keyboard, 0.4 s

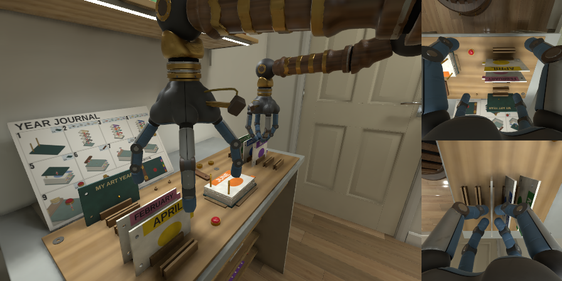R 222 242 821, 0 100 0, -12 0 99, 25, tips 0 -23 179, 23 0 179, 0 22 179, -22 0 179. L -46 180 358, 0 100 0, 12 0 -99, 178, tips 0 99 179, 98 0 179, 0 -99 179, -98 0 180. Base. Camera 1168, 0 30 95, 100 1 0

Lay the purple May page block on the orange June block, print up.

R> a1 f15 s1 x16 thumb 0 7 0 index -6 0 0 middle 0 -8 0 ring 6 0 0 L> d8 w6 k1 e4 j5
